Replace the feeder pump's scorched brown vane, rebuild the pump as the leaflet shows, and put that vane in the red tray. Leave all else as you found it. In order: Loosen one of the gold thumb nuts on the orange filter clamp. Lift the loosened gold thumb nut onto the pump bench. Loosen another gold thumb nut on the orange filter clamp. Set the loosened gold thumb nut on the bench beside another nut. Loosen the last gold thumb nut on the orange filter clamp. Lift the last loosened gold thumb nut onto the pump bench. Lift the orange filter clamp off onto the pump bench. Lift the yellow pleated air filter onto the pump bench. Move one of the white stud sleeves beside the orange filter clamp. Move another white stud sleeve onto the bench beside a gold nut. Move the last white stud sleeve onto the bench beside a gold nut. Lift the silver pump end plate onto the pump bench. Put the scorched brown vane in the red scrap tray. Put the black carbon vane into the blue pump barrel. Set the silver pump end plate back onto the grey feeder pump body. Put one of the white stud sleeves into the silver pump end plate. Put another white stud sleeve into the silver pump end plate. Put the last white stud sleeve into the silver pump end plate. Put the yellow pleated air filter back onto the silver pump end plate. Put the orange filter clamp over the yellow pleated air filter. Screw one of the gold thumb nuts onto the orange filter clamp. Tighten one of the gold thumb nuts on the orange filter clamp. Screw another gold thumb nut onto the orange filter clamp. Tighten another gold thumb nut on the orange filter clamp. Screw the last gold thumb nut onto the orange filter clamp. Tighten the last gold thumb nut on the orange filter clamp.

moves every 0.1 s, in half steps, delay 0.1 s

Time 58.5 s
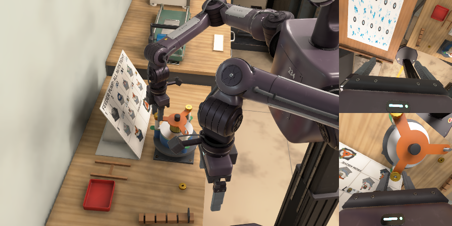C541 R500766549500600500540500408038e554668591 L533676391500600501486499599110e603605365

R503500499500600500500
R503498499500560500500
R503498499500520500500
hold
hold
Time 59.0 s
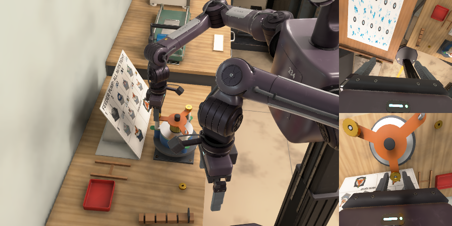C541 R500765549500600500482500402038e555670591 L533676391500600501486499599110e603605365

R501498498500500500462
hold
hold
hold
hold
hold
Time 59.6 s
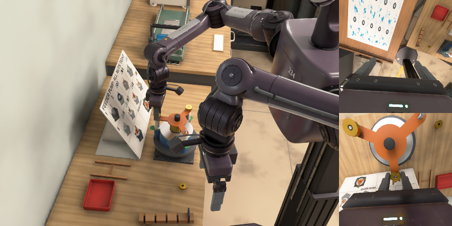C541 R500765549500600500482500402029e555670591 L533676391500600501486499599110e603605365

R503498499500492500500
R503498499499454502500
R503498499499414502500e492488497
R503498499500396500500
R503498499500392500500
